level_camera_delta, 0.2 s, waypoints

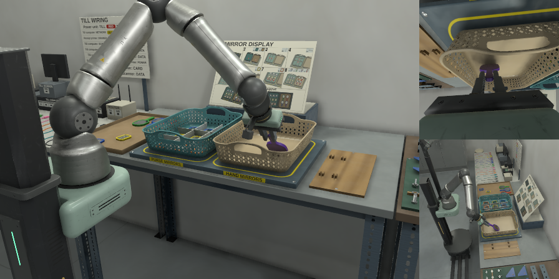R 175 381 1087, 31 77 56, -88 0 48, 18. Base. Camera 479, -1 33 94, 100 4 0

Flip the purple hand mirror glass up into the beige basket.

R493517487483500510494
